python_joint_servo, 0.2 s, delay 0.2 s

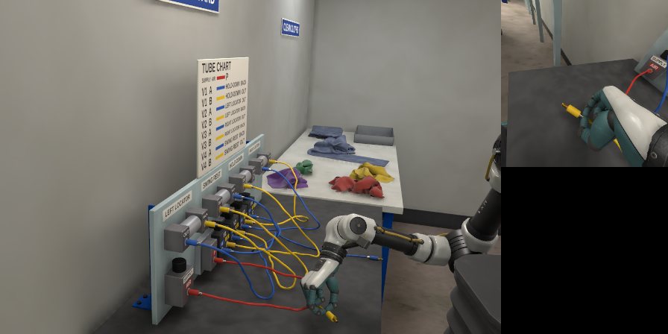R joints -1 26 110 59 -79 -15, 388 -215 873, -20 32 -93, 84 55 0, 0, tips 17 38 106, 19 52 107, 7 45 63, -10 43 56, -22 42 51. Torso joints 425. Base. Camera 501 759 1510, 8 -96 -26, -99 -10 3
arm.servo_j([-0.020, 0.450, 1.925, 1.028, -1.374, -0.264])
arm.gripper.move(0.000)
arm.move_thumb(0.017, 0.038, 0.106)
arm.move_index(0.019, 0.052, 0.107)
arm.move_middle(0.007, 0.045, 0.063)
arm.move_ring(-0.010, 0.043, 0.056)
arm.move_little(-0.022, 0.042, 0.051)
torso.move(0.425)
base.move(0.000, 0.000, 0.000)

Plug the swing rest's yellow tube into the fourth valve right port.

arm.servo_j([0.012, 0.563, 2.009, 1.122, -1.554, 0.000])
arm.move_thumb(0.021, 0.062, 0.089)
arm.move_index(0.025, 0.031, 0.090)
arm.move_ring(-0.011, 0.043, 0.056)
arm.move_little(-0.021, 0.041, 0.052)
